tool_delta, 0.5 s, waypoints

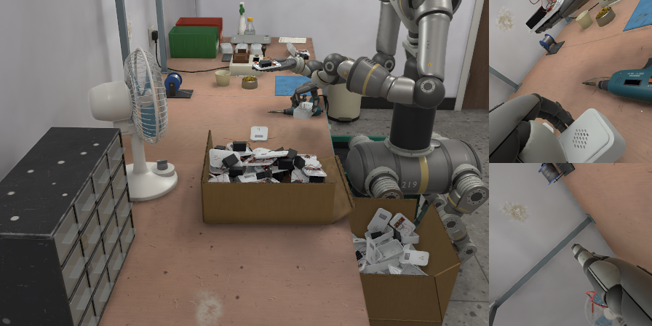R 91 550 1884, -50 -83 -23, -81 55 -22, 25, tips 47 87 62, 22 121 81, 3 129 85, -15 122 82, -33 103 72. L 207 699 1682, -2 100 1, 87 2 -50, 48, tips 13 -8 105, 19 -68 105, 5 -68 105, -8 -35 48, -18 -33 44. Camera 1533, 0 48 88, 100 1 0

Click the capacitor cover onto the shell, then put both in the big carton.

R500500500500500500499t499501500i500500500m500499501r500500500l500500500 L499466421501501508485t501476496i500512498m500512497r500500500l500500500
